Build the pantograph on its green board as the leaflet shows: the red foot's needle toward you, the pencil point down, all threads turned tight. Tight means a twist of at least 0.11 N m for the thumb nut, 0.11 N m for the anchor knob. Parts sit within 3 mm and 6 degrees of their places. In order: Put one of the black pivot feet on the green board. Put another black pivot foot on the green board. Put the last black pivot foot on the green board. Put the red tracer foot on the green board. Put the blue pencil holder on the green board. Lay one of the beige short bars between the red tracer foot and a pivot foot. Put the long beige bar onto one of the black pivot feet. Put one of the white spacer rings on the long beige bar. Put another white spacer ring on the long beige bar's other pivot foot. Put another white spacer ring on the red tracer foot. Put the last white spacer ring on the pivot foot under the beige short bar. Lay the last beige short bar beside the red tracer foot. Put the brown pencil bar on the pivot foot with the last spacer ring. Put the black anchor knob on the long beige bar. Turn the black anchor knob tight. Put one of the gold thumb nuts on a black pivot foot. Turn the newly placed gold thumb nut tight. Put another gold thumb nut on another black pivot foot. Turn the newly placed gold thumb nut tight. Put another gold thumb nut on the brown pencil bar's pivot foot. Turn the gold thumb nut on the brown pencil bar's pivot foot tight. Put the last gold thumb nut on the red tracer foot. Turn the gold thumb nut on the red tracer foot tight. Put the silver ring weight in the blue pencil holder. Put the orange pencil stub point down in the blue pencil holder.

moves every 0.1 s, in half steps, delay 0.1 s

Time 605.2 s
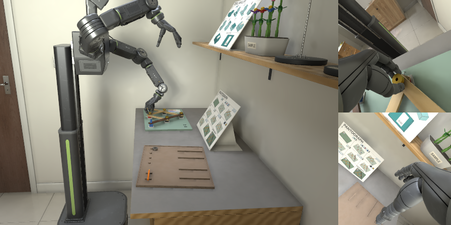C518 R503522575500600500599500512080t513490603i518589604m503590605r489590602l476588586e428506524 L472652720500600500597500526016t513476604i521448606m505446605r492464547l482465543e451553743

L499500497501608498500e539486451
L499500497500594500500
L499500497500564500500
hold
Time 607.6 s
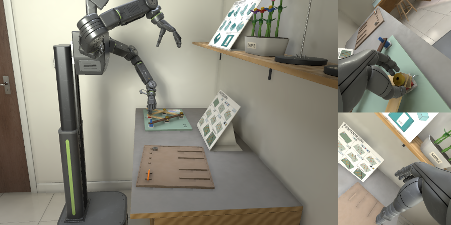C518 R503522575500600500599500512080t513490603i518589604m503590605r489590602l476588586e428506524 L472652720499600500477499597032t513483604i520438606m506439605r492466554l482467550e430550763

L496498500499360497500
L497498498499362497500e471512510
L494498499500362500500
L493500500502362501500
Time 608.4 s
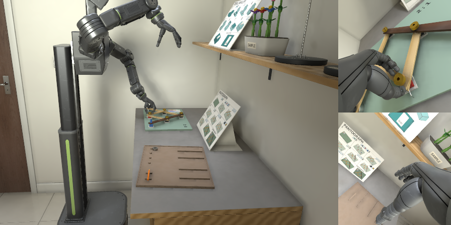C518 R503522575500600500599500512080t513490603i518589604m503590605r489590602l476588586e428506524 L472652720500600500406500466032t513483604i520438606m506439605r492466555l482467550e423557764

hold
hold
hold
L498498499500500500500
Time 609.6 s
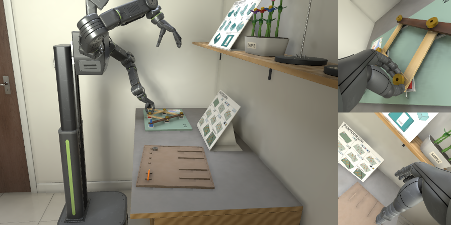C518 R503522575500600500599500512080t513490603i518589604m503590605r489590602l476588586e428506524 L472652720500600500417500444020t513479604i520446606m506445605r492466555l482467550e426561760

Lt500499500i499502500m500501500
L497500501500506500500t500492498i499503498m500502498r500500499l500500499
L497500501500530500500t501486496i499505497m499505497r500500497l500500498
L497502501500558500500t501485496i499507497m499506497l501500498e489472519
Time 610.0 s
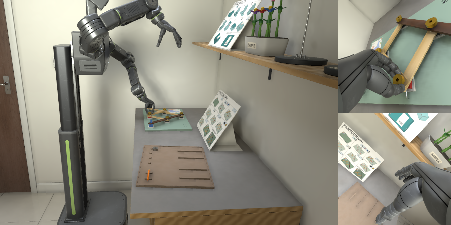C518 R503522575500600500599500512080t513490603i518589604m503590605r489590602l476588586e428506524 L472652720500600500415500447018t513478604i520448605m506446605r492466555l482467550e425561761

L497500501500586500500i499508498m500507498l501500498
L496500502500602500500r500500498l501500498
L496500502500612500500m500507498r500500498e483456525
L496500502500616500500r500500498l500500498
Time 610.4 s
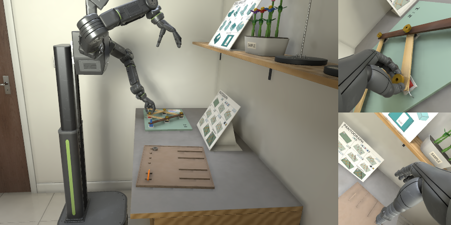C518 R503522575500600500599500512080t513490603i518589604m503590605r489590602l476588586e428506524 L472652720500600500400500505016t514477604i520448605m506446605r492466551l483467547e422554766

L496500502500616500500
L496500502499616502500t499487496r500500498l500500498
L498500503499616502500
L498500503499616502500
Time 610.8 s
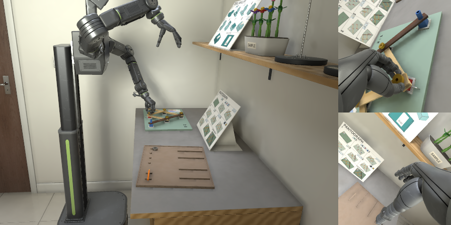C518 R503522575500600500599500512080t513490603i518589604m503590605r489590602l476588586e428506524 L472652720500600500428500569016t514477604i520448605m505447605r492466549l482467545e424548766

L498500503500616500500r499499498l500499499e541504478
L499500502500616500500
L499500502500614500500
L499500502502614501500
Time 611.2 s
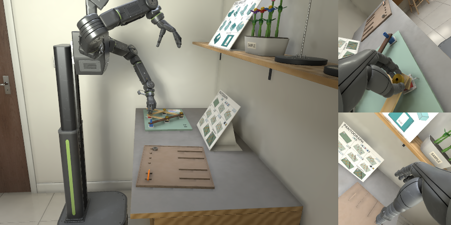C518 R503522575500600500599500512080t513490603i518589604m503590605r489590602l476588586e428506524 L472652720501600500482500598016t514476604i520448605m505447605r491465548l482466544e429549764

L500500500502616501500r500499499l500499499
L502500501502616501500e563522442
L502500501502616501500
L500500500502614501500
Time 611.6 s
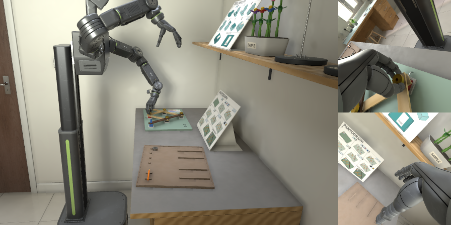C518 R503522575500600500599500512080t513490603i518589604m503590605r489590602l476588586e428506524 L472652720500600500550500586016t514476604i520448605m505446605r491465547l482465543e440551755

L500500500502616501500
L501500498500616500500
L501500498500616500500
L501500498502614501500
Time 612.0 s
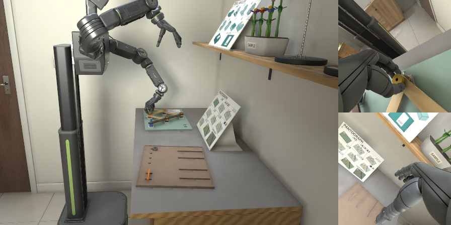C518 R503522575500600500599500512080t513490603i518589604m503590605r489590602l476588586e428506524 L472652720500600499597500524016t514476604i520448605m505446605r491464547l482465543e451553743

L501500498502608501500e539486446
L498500499501596498500
L498500499500564500500t498487496r500499500
hold
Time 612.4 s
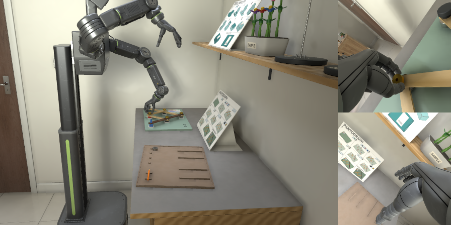C518 R503522575500600500599500512080t513490603i518589604m503590605r489590602l476588586e428506524 L472652720500600500596500471016t514476604i520448605m505446605r491464547l482465543e456551737

L498500499500510500500
hold
hold
Lt499490497i499505498m500505498
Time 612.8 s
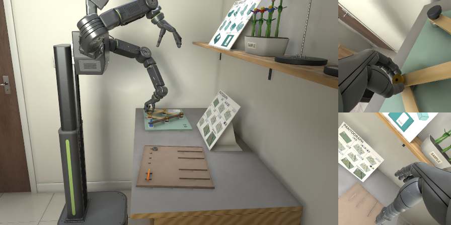C518 R503522575500600500599500512080t513490603i518589604m503590605r489590602l476588586e428506524 L472652720500600500593500463016t513476604i520449605m505446605r492464547l482465543e457550735

L500500500500494500500t500497499i500502499m500502499
L500498500500466500500t500501500i500499500m500499500
L499496502500432500500t500501500i500499500m500499500
L499498502500398500500t500502500i500498500m500498500
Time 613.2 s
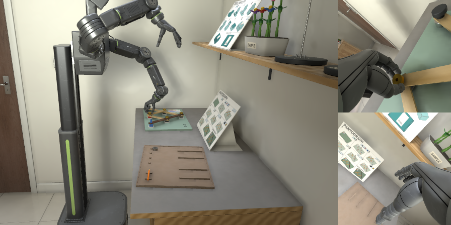C518 R503522575500600500599500512080t513490603i518589604m503590605r489590602l476588586e428506524 L472652720500600500597500474019t513478604i521447605m505445605r492464547l482465543e457550736

L497498501500378500500t500502500i500497500m500498500
L499498502500368500500t500505500i500493500m500494500r500501501l500501501
L496498502498366499500i499492500m500495500r500500503e447502566
L496498502498364499500t500502500i499495500r500501504l500502504
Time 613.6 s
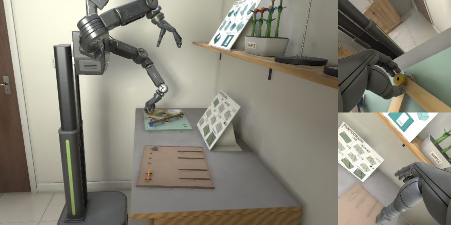C518 R503522575500600500599500512080t513490603i518589604m503590605r489590602l476588586e428506524 L472652720499600501589500546027t513481604i521442605m505440605r492464547l482465543e450553744

L496498502498364499500r500503504
L496498502498364499500r500502505
L497498501498364499500
L496500502498364499500r500499503l501500501
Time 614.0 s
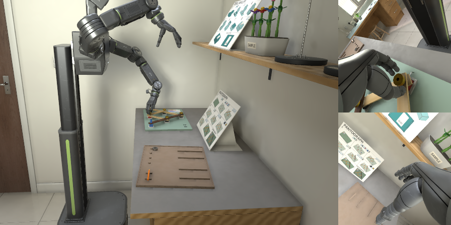C518 R503522575500600500599500512080t513490603i518589604m503590605r489590602l476588586e428506524 L472652720500600500525500597031t513482604i520438605m505438605r492467553l481467547e438551757

L497498501500364500500r500500502l501500501
L495498501501364498500r500500501l501500501
L496498500501364498500l500500501
L497498498499364497500l500500502e474502512
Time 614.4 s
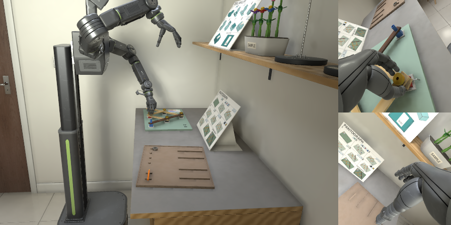C518 R503522575500600500599500512080t513490603i518589604m503590605r489590602l476588586e428506524 L472652720499600500436499577031t513482604i520438605m505438605r492466555l482467548e426547766

L497498498499366497500e465530507
L493502500500374500500
L493502500502390501500
L494500499501426498500
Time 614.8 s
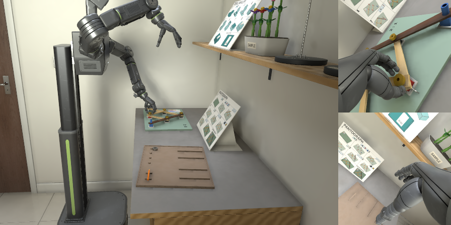C518 R503522575500600500599500512080t513490603i518589604m503590605r489590602l476588586e428506524 L472652720499600499400500509031t513482604i520438605m505438605r492466555l482467550e421553766

hold
L498500499501490498500
L498500499
hold
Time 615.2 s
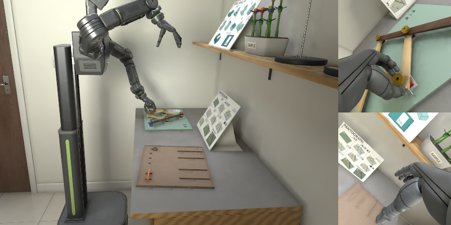C518 R503522575500600500599500512080t513490603i518589604m503590605r489590602l476588586e428506524 L472652720500600500400500493031t513482604i520438605m505438605r492466555l482467550e421555765

Lt500498501i500503500m500503500
Lt500496501i500505500m500505500
Li500505500m500505500
Lt500495500i500505500m500505500
L498500499500502500500t500494500i500505500m500505500
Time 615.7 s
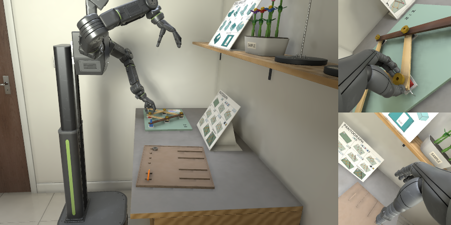C518 R503522575500600500599500512080t513490603i518589604m503590605r489590602l476588586e428506524 L472652720500600500400500493024t513479605i520443605m505443605r492466555l482467550e421555765

Li500505500m500505500
Lt500498499i500501499m500501499
Lt501492498i499503499m500503499r500500499
L497500501500506500500t501486496i499506498m500505498r500500498l500500498
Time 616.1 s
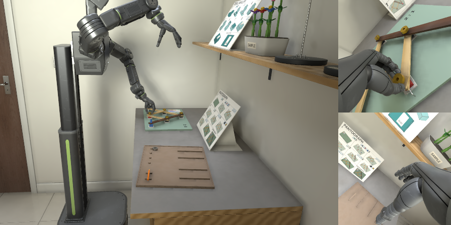C518 R503522575500600500599500512080t513490603i518589604m503590605r489590602l476588586e428506524 L472652720500600500400500494019t513478605i520446606m505446606r492466555l482467550e421555765

L497500501500526500500t501483495i499508498m500507497r500500497l501500498
L499500502500552500500t501485495
L499500502500576500500t501485495i499509497m500508497r500500498l501500498e505472508
L497500501500592500500r500500498
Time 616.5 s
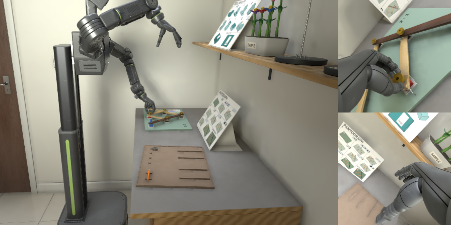C518 R503522575500600500599500512080t513490603i518589604m503590605r489590602l476588586e428506524 L472652720500600500400500508017t513475604i520445605m505446605r492466553l483467548e420554766

L497500501500600500500r500500498l500500498
L497500501500602500500
L497500501499604502500i498508498m499506497r500500498l500500498
L498500499499602502500
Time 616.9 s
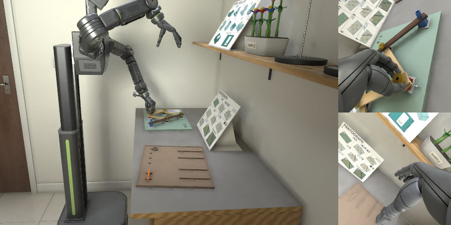C518 R503522575500600500599500512080t513490603i518589604m503590605r489590602l476588586e428506524 L472652720501600500422500562017t513476604i521446605m506447605r492466551l482467546e423549767

L498498499499596502500
L498500499500584500500m500506498r500499498l500499499
L498500499500556500500
hold
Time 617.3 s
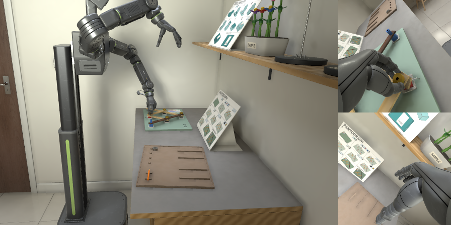C518 R503522575500600500599500512080t513490603i518589604m503590605r489590602l476588586e428506524 L472652720500600500471500596017t513476604i520445605m505447605r492466549l482467544e430548763

hold
hold
hold
Lt499482494i499511497m500507498r499499499l500499499
Lt500475490i498514495m500510496
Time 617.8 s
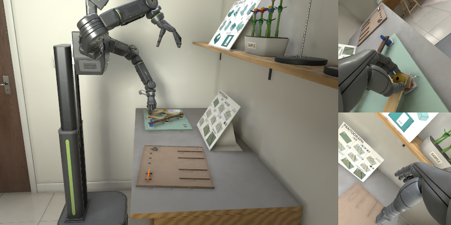C518 R503522575500600500599500512080t513490603i518589604m503590605r489590602l476588586e428506524 L472652720500600500482500598016t514476604i520446605m505448605r492465547l482466543e432548762

Lt500474489i498515495m500511495
L498500499500502500500r500499500
L497500501500512500500
L497500501500522500500
L497500501500530500500
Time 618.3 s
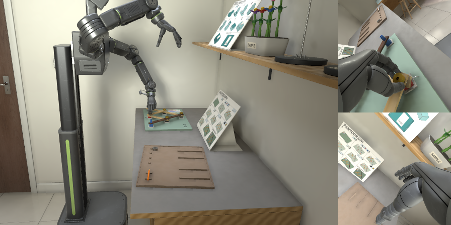C518 R503522575500600500599500512080t513490603i518589604m503590605r489590602l476588586e428506524 L472652720500600500486500599016t514475604i519446605m505448605r491464547l482465543e433549762

L498500499500532500500
L498500499500532500500
L498500499500532500500
L497500501500532500500e513512487
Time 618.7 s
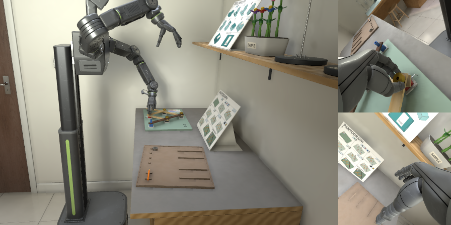C518 R503522575500600500599500512080t513490603i518589604m503590605r489590602l476588586e428506524 L472652720500600500503500600016t515475604i519445605m505448605r491464547l482465543e435549760

L497500501500534500500t498474490e507516488
L496500500500534500500
L497500501503532499500t496474489m499509496
L497500501503532499500
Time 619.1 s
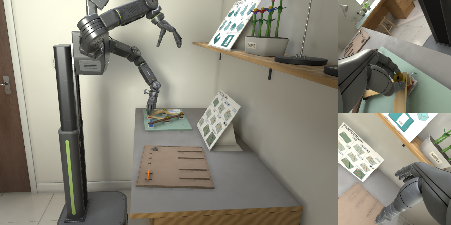C518 R503522575500600500599500512080t513490603i518589604m503590605r489590602l476588586e428506524 L472652720500600499525501597015t516475604i519445606m505449604r491464547l482465543e437551757

L497500501500532500500
L498500499500526500500t495475489i498516494
L498500499500518500500
L498500499500514500500
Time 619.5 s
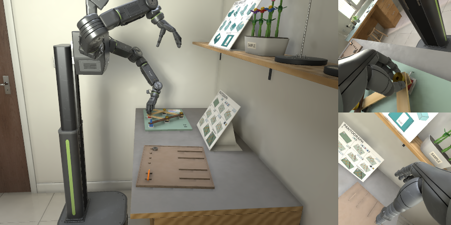C518 R503522575500600500599500512080t513490603i518589604m503590605r489590602l476588586e428506524 L472652720500600500540500592014t516474604i520445606m503449604r491464547l482465543e440552755

L497500501500512500500t493475490
L497500501500512500500
L497498501500512500500
L498500499500512500500
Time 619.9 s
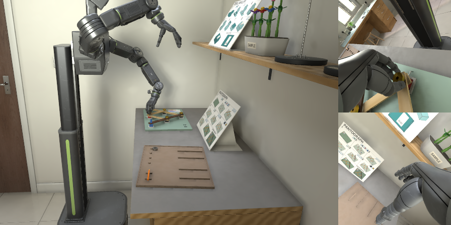C518 R503522575500600500599500512080t513490603i518589604m503590605r489590602l476588586e428506524 L472652720500600500547500588014t516474604i520445606m503449604r491464547l482465543e441552754

L498500499500512500500t492475489
L497500501500512500500
L497500501500512500500
L497500501500512500500
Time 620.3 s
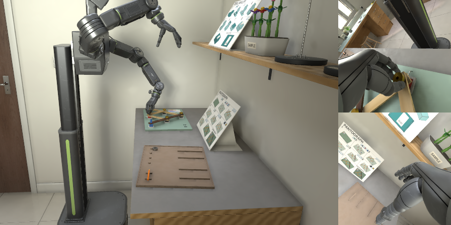C518 R503522575500600500599500512080t513490603i518589604m503590605r489590602l476588586e428506524 L472652720500600500553500585014t515474604i520445606m503449604r491464547l482465543e442552753

L498500499500512500500t491475489
L497498501500498500500
hold
hold
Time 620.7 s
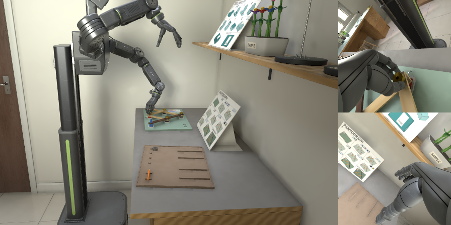C518 R503522575500600500599500512080t513490603i518589604m503590605r489590602l476588586e428506524 L472652720500600500555500583015t514474604i520445606m503449604r491464547l482465543e442552753

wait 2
Lt495480492i499513495m501507497
Lt497492498i500505499m501503499
Lt500501500i500499500m500499500
Lm500499500
L497500501t499501500i499498500m500498500
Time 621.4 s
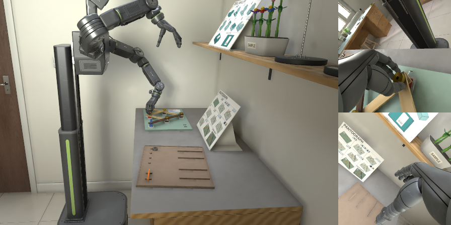C518 R503522575500600500599500512080t513490603i518589604m503590605r489590602l476588586e428506524 L472652720500600500554500584017t515476605i520444606m503448605r491464547l482465543e442552753

Lt499502500i499498500m500497500
Lt499505500i499495500m500494500r500500501l500500501
Lt498507499i500495499m501491500l500500502
Lt499505500i500498500r500502505l500501502
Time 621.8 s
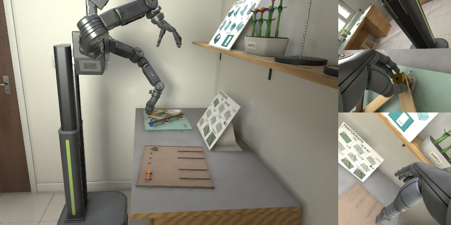C518 R503522575500600500599500512080t513490603i518589604m503590605r489590602l476588586e428506524 L472652720500600500555500584028t514481605i519439606m503442605r492464548l482465544e442552753

Lt499502500m502497501r500501503l501502505
Ll500501503
Lr500500502
Ll500500501
Li501500500
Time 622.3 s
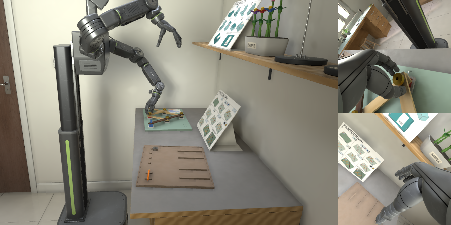C518 R503522575500600500599500512080t513490603i518589604m503590605r489590602l476588586e428506524 L472652720500600500555500584032t513483605i519439606m505439606r492466552l481467547e442552753

Lr500500502l501500501
Ll500500501
Lr500500502l500500501
Ll500500501
L497498501500498500500
L497494501500474500500
L497490501500442500500
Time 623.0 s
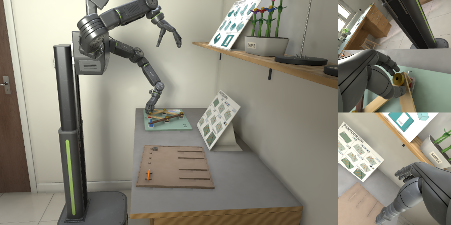C518 R503522575500600500599500512080t513490603i518589604m503590605r489590602l476588586e428506524 L472652720499600500554500584032t513483605i520439606m505439606r492466555l482467549e442552753

L497486501500410500500
L496484502498392499500
L496484502498382499500
L496484502498378499500
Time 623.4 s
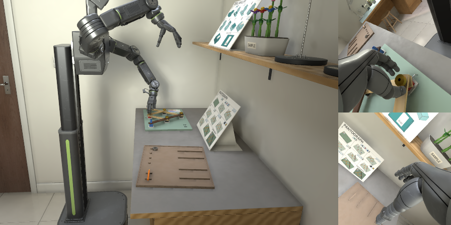C518 R503522575500600500599500512080t513490603i518589604m503590605r489590602l476588586e428506524 L472650720500600500502500600032t513483605i520439606m505439606r492466555l482467550e434550760

L496484502500376500500
L496484502500376500500
L496484500498378499500e480480514
L497484498499378497500e470508512
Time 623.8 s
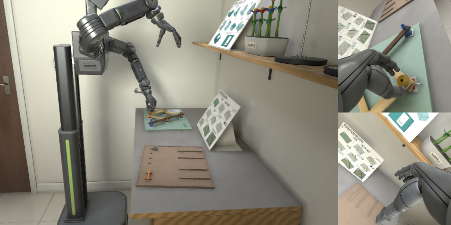C518 R503522575500600500599500512080t513490603i518589604m503590605r489590602l476588586e428506524 L472647720500600499426500567032t513483605i520439606m505439606r492466555l482467550e425543767

L496486500500386500500e456534511
L495488501502398501500e465542505
L495490501502432501500
L497494501501464498500
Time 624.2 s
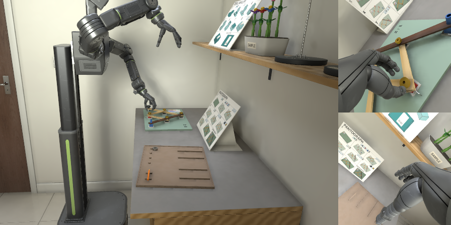C518 R503522575500600500599500512080t513490603i518589604m503590605r489590602l476588586e428506524 L471645720500600499401500515032t513483605i520439606m505439606r492466555l482467550e419547769

L500498500
hold
L500500500500502500500
hold
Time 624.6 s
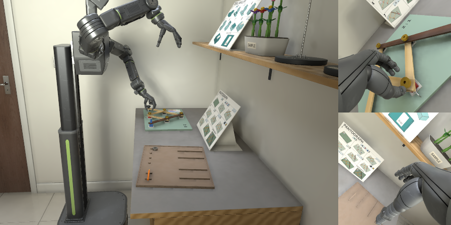C518 R503522575500600500599500512080t513490603i518589604m503590605r489590602l476588586e428506524 L472645720501600500400501505032t513483605i520439606m505439606r492466555l482467550e419549768

L497498501
L497496501
L497476501
L498452499
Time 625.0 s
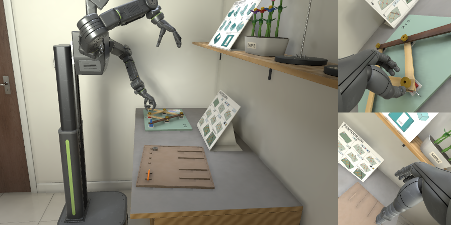C518 R503522575500600500599500512080t513490603i518589604m503590605r489590602l476588586e428506524 L471644720500600500400500506032t513483605i520439606m505439606r492466555l482467550e418549768

L498432499
L498426499
L497446501
hold
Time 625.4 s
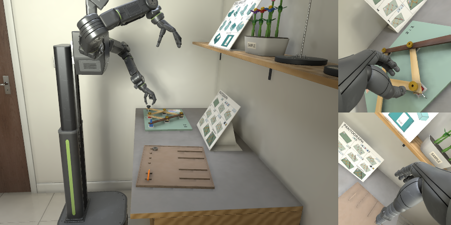C518 R503522575500600500599500512080t513490603i518589604m503590605r489590602l476588586e428506524 L471632720500600500400500506032t513483605i520439606m505439606r492466555l482467550e414543771

L498492499
L500498500
hold
hold
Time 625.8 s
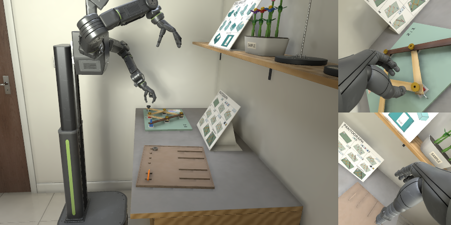C518 R503522575500600500599500512080t513490603i518589604m503590605r489590602l476588586e428506524 L472631720500600500400500506032t513483605i520439606m505439606r492466555l482467550e413542772

R495500504504500500500
R492506514514502504500
R490514529532506509500
R484520546554510516500e492516493
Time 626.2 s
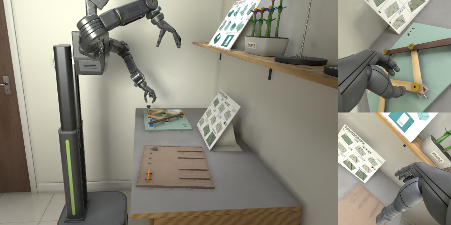C518 R503523578498600508599501510080t513490603i518589604m503590605r489590602l476588586e428507524 L471631720500600500400500506032t513483605i520439606m505439606r492466555l482467550e413542772

R480520565575516523500e486520489
R475514578594524533500e480528486
R473498589615532545500e480536486
R477478586635542562500e479546485
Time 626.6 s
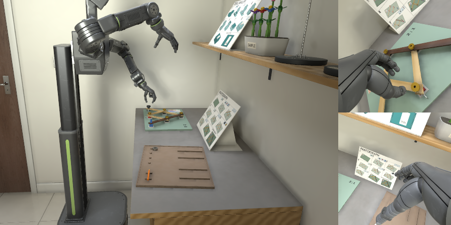C518 R499526590486585550599514503080t513490603i518589604m503590605r489590602l476588586e426510522 L471631720500600500400500506032t513483605i520439606m505439606r492466555l482467550e413542772

R489454577651550578500e480554486
R509436552664556600500e485568486
R536432517673560619500e487574490
R564448478680560640500e487574490
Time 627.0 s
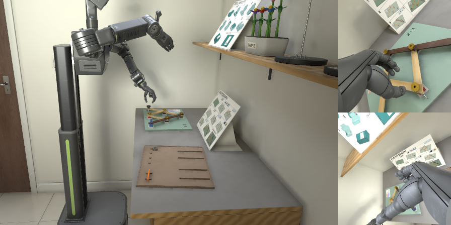C518 R499513605493487599575565514080t513490603i518589604m503590605r489590602l476588586e422522519 L471631720500600500400500506032t513483605i520439606m505439606r492466555l482467550e413542772

R589488444681558657500e490578497 Le501502498
R603548421682554671500
R599612424679550681500
R579680445672546688500
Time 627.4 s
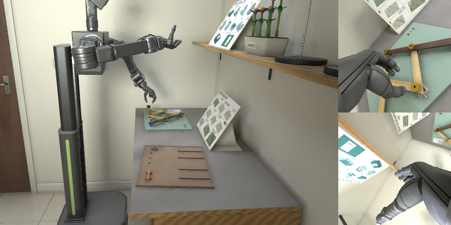C518 R517512593560433544521567571080t513490603i518589604m503590605r489590602l476588586e421532519 L471631720500600500400500506032t513483605i520439606m505439606r492466555l482467550e413542772

R545736475657544689500
R512786491629546682500e515570518
R480824490594544670500e514566520
R446832489566540655500
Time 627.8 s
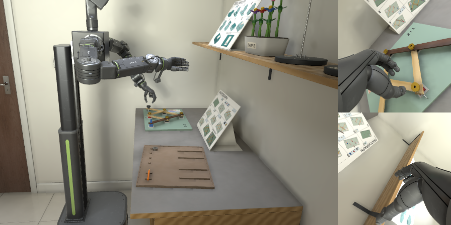C518 R527558586597524491511493599080t513490603i518589604m503590605r489590602l476588586e423546521 L471631720500600500400500506032t513483605i520439606m505439606r492466555l482467550e413542772

R410810495546532641500
R385764506535526625500
R374710516527520607500e510538518
R381660520520516588500e509532517
